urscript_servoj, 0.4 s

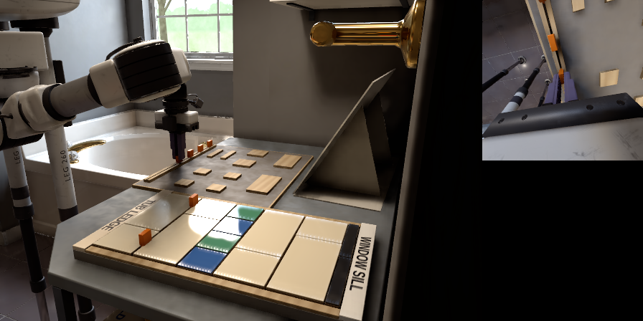R joints -9 107 -85 126 -74 84 33, 346 370 40, 0 0 -100, 98 21 0, 8. Torso joints 533. Base. Camera 1070 -339 339, -56 77 -30, 81 58 0
servoj([-0.1622, 1.8665, -1.4889, 2.1914, -1.2864, 1.4657, 0.5686])
rq_move(237)
set_torso([0.533])
set_base([0.000, 0.000, 0.0000])

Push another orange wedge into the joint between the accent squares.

servoj([-0.0731, 1.9058, -1.3713, 2.1767, -1.1880, 1.5373, 0.4951])
rq_move(255)
